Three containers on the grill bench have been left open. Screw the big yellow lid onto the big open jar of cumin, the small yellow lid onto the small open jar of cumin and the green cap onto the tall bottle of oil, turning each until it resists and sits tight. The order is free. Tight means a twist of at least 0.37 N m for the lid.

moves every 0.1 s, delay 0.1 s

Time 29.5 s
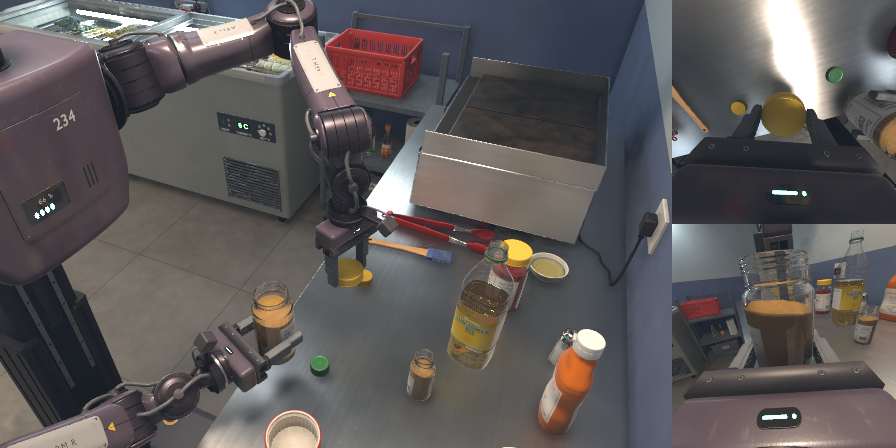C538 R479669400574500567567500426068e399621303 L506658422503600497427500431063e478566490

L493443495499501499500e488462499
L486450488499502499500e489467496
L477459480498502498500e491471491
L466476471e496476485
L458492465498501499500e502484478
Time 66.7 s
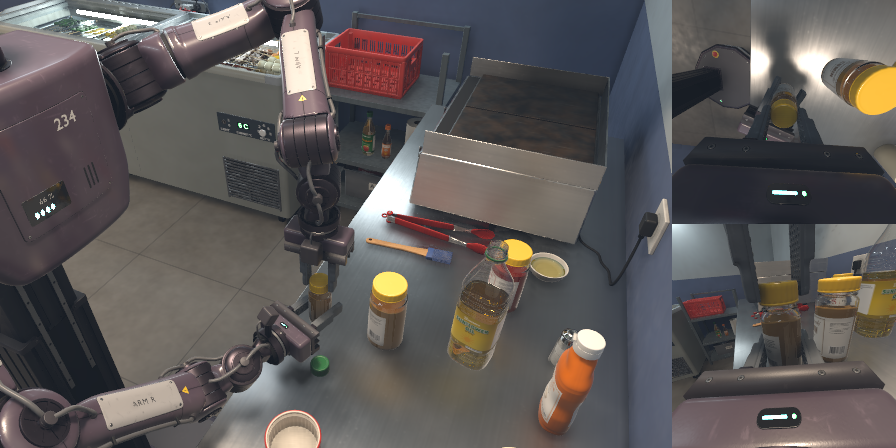C538 R498674419570500571571500430041e413627323 L493659414499600500585500447039e480557479

L498502500500547499500
L499501500500538499500
L498502500500523500500
hold
L498501500
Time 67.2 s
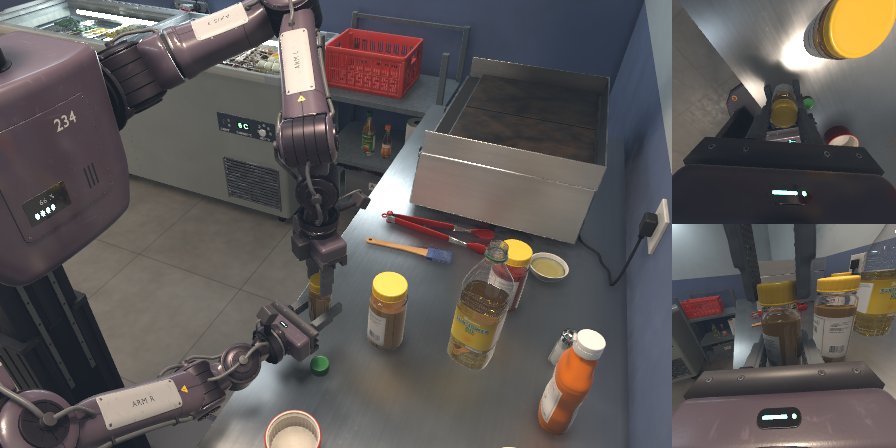C538 R498674419571501570570501429041e413627323 L493660414500600500548500413038e480556479

hold
R498498500500496499532
hold
R497498500
hold
hold
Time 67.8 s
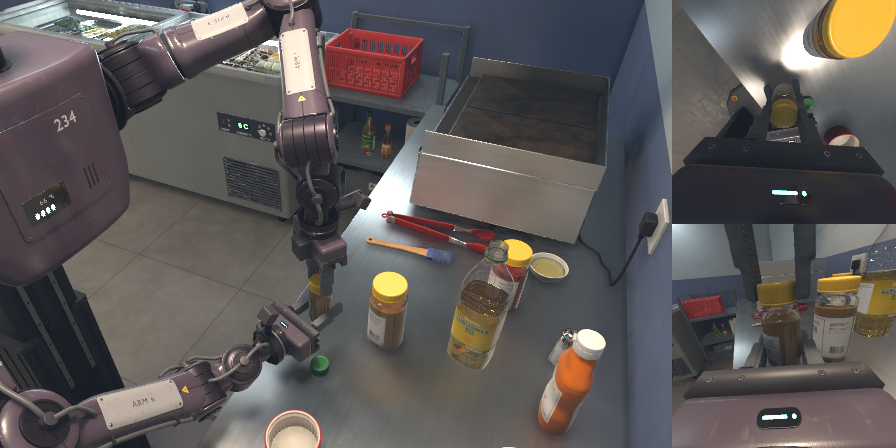C538 R498674419570500572572500430051e413627323 L493660414500600500547500412038e480556479

hold
L499498499
hold
L500498501
L507497509
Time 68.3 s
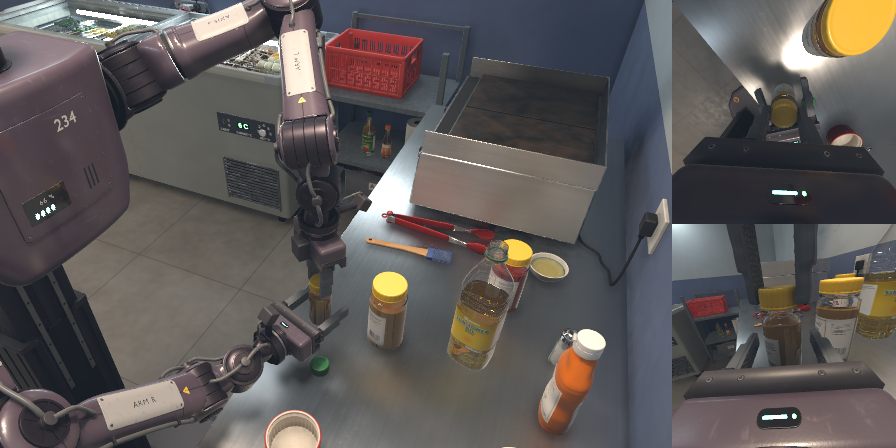C538 R498674419569500573573500431073e413627322 L493660414500600500546500411038e480556479

L515495518
R499499500 L522489525500497500500
L523480527500492500500
L515467517500487499500
L504459504501483499500
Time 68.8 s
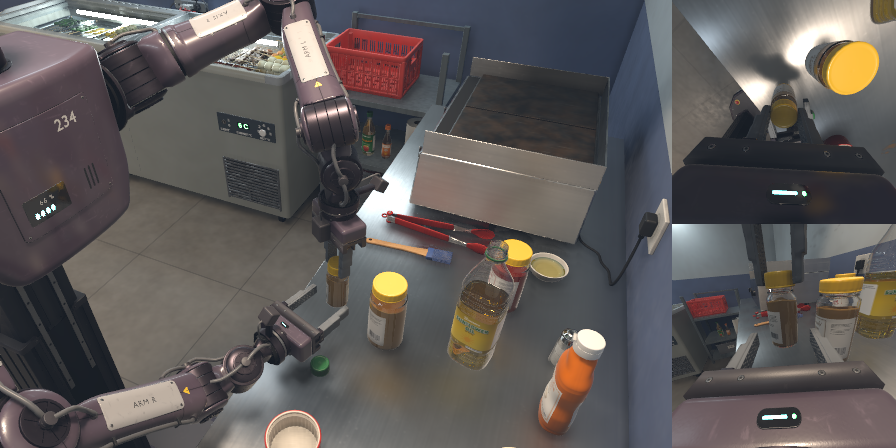C538 R498674419569500573573500431073e413627322 L503655424499600500551500414038e477556487

L499463490501481500500
L499472479501481500500
L502485468500481500500e509490470
L504495459500481500500
L504499455500482500500
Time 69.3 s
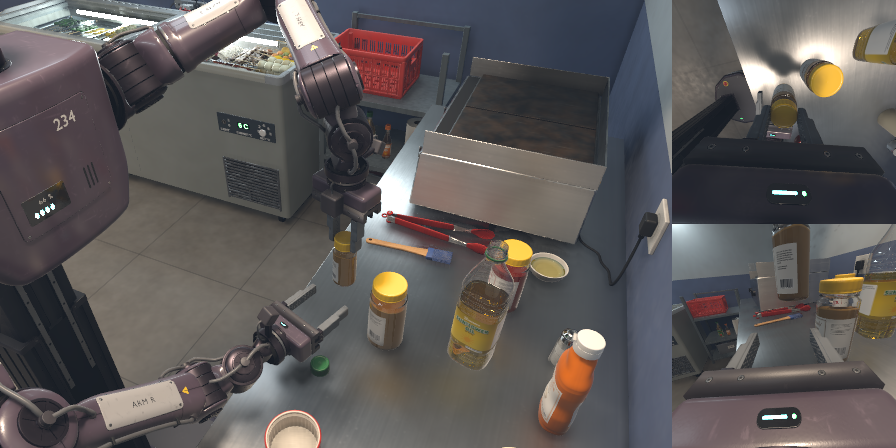C538 R498674419569500573573500431073e413626322 L505639415500600500580500439038e478549478

L504500455500482499500
L506502459499481499500
L509506465499481499500
L517516477500481500500
L525525488500481500500
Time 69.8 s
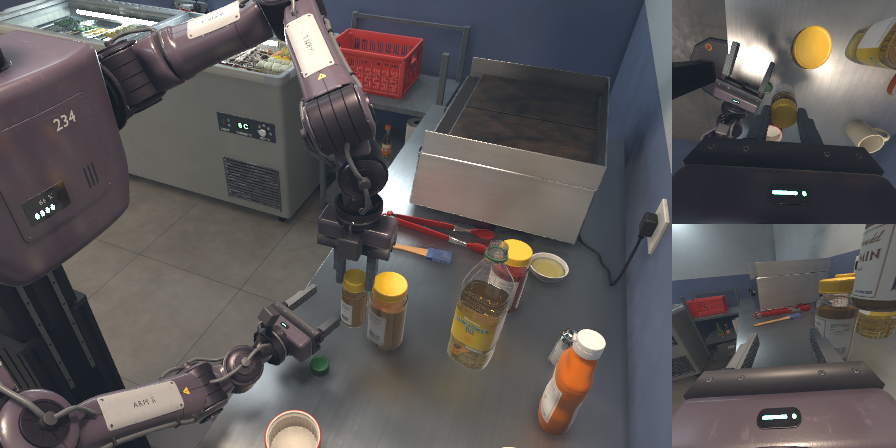C538 R498674419569500573573500431073e413627323 L509642393500600500596500471038e482553458

L529530494500481499500
L530531496500481499500
L530532496500482499500
L528532497500482499500
L522532497500486499500
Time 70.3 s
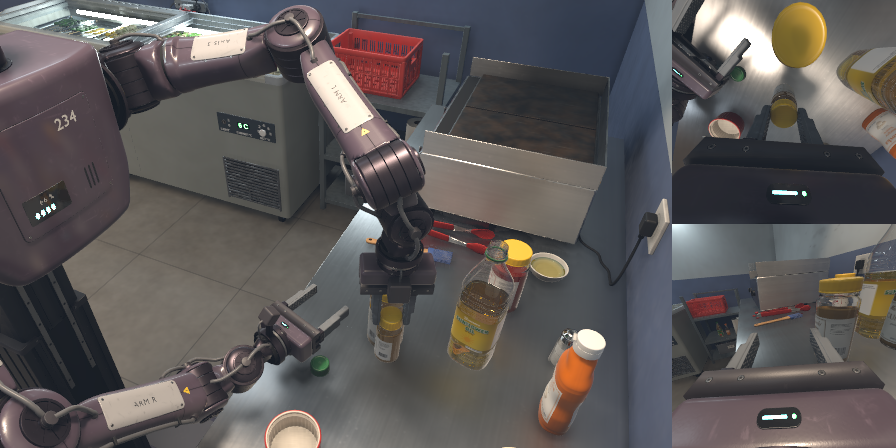C538 R498674419569500573573500431073e413626323 L524658389499600500600501504038e485564448

L515530498500490499500
L507524500
L501516501499498500500
L499507501
hold
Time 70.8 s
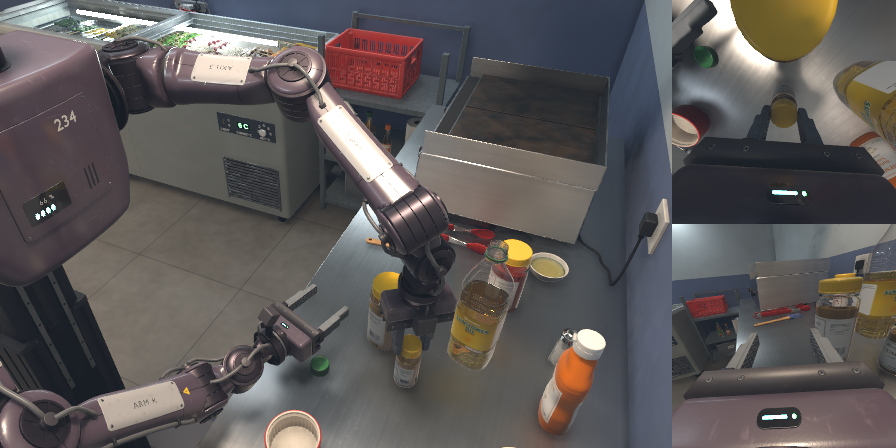C538 R498674419569500573573500431073e413626322 L532673388499600500598501521038e485575440

hold
hold
L498500500501500500523
hold
hold
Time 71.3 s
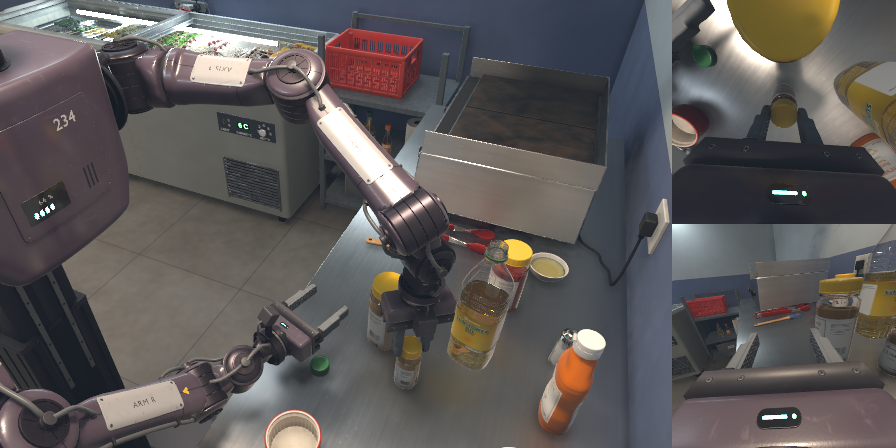C538 R498674419569500573573500431073e413627323 L532673388500600500598500521038e484575439

L498500501
hold
hold
R495496496500500500537 L498492500498500498500
R488489488 L499479499495499496500
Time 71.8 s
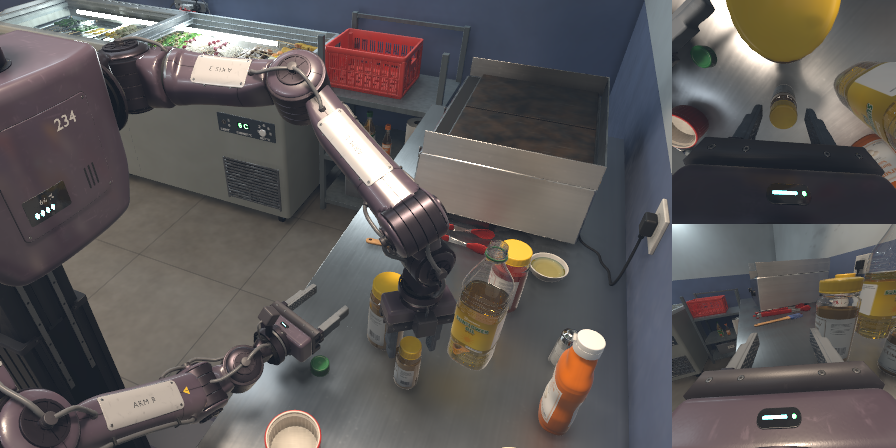C538 R498674419569500573573500431073e413626322 L532673388500600500598500521061e485575441

R482483481 L501467500493490495500
R478479478 L503460501492476495500
R476478476 L505461502491463497503
R477477475500501500500 L506466503492456500500
R478478474 L507471503492453503500
